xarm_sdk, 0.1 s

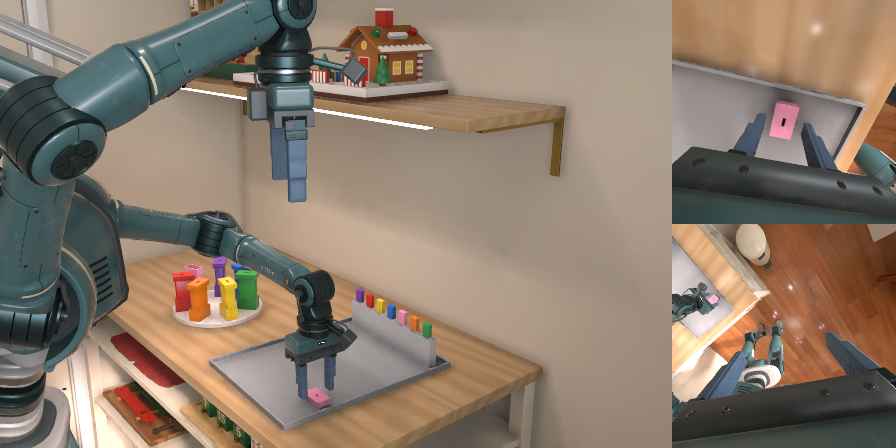R 388 -283 540, 0 0 -100, 0 -100 0, 110. L 496 88 34, 0 0 -100, -93 -36 0, 50. Base. Camera 245 -1128 737, 23 93 -28, 97 -24 -1
right.set_servo_cartesian([388.3, -283.5, 539.9, 180.0, 0.0, 0.0])
right.set_gripper_position(850)
left.set_servo_cartesian([495.6, 87.6, 34.3, -179.9, 0.1, -69.0])
left.set_gripper_position(390)
base.move(0.0, 0.0, 0.0)

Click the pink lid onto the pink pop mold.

right.set_servo_cartesian([388.1, -283.4, 539.6, 180.0, 0.0, 0.0])
left.set_servo_cartesian([495.5, 87.6, 22.3, -179.9, 0.0, -69.1])
left.set_gripper_position(343)
